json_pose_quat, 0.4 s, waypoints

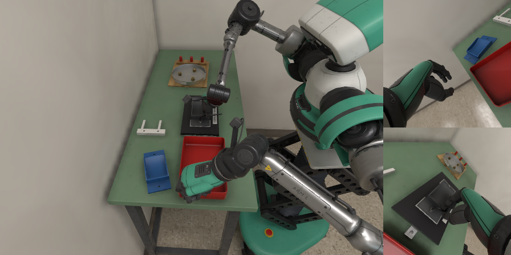R 441 -78 73, -2 -6 -100, 20 -98 5, 0, tips 15 38 125, 24 53 125, 7 53 126, -10 43 56, -22 41 51. L 463 331 169, 0 1 -100, -100 1 0, 21, tips 15 -29 124, 24 -65 125, 6 -64 125, -10 -40 66, -22 -39 60. Base. Camera 448 622 695, 6 -70 -71, -100 -7 -2
{"right": {"position": [0.441, -0.078, 0.073], "rotation": [0.026, 0.995, 0.100, -0.014], "gripper": 0.000, "thumb": [0.015, 0.038, 0.125], "index": [0.024, 0.053, 0.125], "middle": [0.007, 0.053, 0.126], "ring": [-0.010, 0.043, 0.056], "little": [-0.022, 0.041, 0.051]}, "left": {"position": [0.463, 0.331, 0.169], "rotation": [0.002, -0.704, 0.710, 0.002], "gripper": 0.021, "thumb": [0.015, -0.029, 0.124], "index": [0.024, -0.065, 0.125], "middle": [0.006, -0.064, 0.125], "ring": [-0.010, -0.040, 0.066], "little": [-0.022, -0.039, 0.060]}, "base": [0.000, 0.000, 0.000]}

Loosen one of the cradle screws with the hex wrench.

{"right": {"position": [0.443, -0.082, 0.073], "rotation": [0.028, 0.984, 0.174, -0.013], "thumb": [0.017, 0.054, 0.119], "index": [0.022, 0.046, 0.123], "middle": [0.006, 0.045, 0.121], "little": [-0.021, 0.041, 0.052]}, "left": {"position": [0.464, 0.332, 0.169], "rotation": [0.000, -0.707, 0.707, 0.000], "gripper": 0.022, "index": [0.024, -0.064, 0.125], "middle": [0.006, -0.065, 0.125]}}
